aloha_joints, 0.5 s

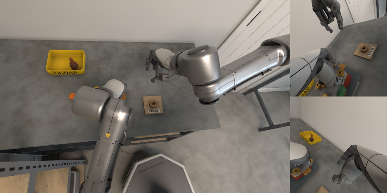R joints 67 36 -87 119 26 -79 108, 581 25 1048, 3 17 -99, 100 2 3, 23, tips 14 24 134, 16 78 136, 7 47 80, -11 44 71. L joints 11 19 -20 119 28 -84 -5, 546 161 953, 0 0 -100, -77 64 0, 16, tips 15 -28 134, 16 -73 135, 7 -47 80, -11 -43 71. Torso joints 885. Base. Camera 328 208 1506, 33 -26 -91, -33 -93 15
[0.192, 0.325, -0.354, 2.083, 0.490, -1.458, -0.088, 0.16, 0.015, -0.028, 0.134, 0.016, -0.073, 0.135, 0.007, -0.047, 0.080, -0.011, -0.043, 0.071, 1.176, 0.627, -1.522, 2.073, 0.448, -1.372, 1.894, 0.22, 0.014, 0.024, 0.134, 0.016, 0.078, 0.136, 0.007, 0.047, 0.080, -0.011, 0.044, 0.071, 0.885, 0.000, 0.000, 0.000]

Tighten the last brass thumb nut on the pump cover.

[0.192, 0.325, -0.354, 2.083, 0.490, -1.458, -0.088, 0.10, 0.015, -0.032, 0.134, 0.016, -0.069, 0.135, 0.007, -0.047, 0.080, -0.011, -0.043, 0.071, 1.176, 0.627, -1.522, 2.072, 0.448, -1.372, 1.894, 0.22, 0.014, 0.024, 0.134, 0.016, 0.078, 0.136, 0.007, 0.047, 0.079, -0.011, 0.044, 0.071, 0.885, 0.000, 0.000, 0.000]
